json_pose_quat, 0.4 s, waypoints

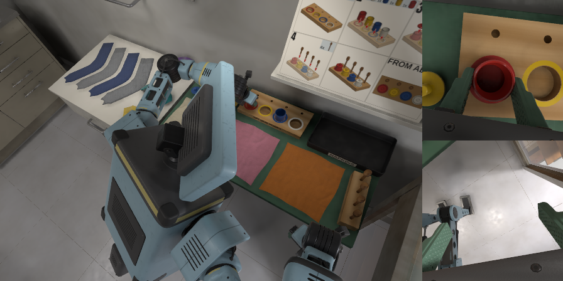R 299 -418 935, 0 0 -100, 0 -100 0, 110. L 593 190 857, 42 10 -90, 21 -98 -1, 47. Base. Camera 108 -400 1813, 19 48 -85, 80 -58 -15
{"right": {"position": [0.299, -0.418, 0.935], "rotation": [0.000, -1.000, 0.000, 0.000], "gripper": 0.110}, "left": {"position": [0.593, 0.190, 0.857], "rotation": [0.027, -0.970, -0.102, -0.219], "gripper": 0.047}, "base": [0.000, 0.000, 0.000]}

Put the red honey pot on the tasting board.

{"left": {"gripper": 0.059}}
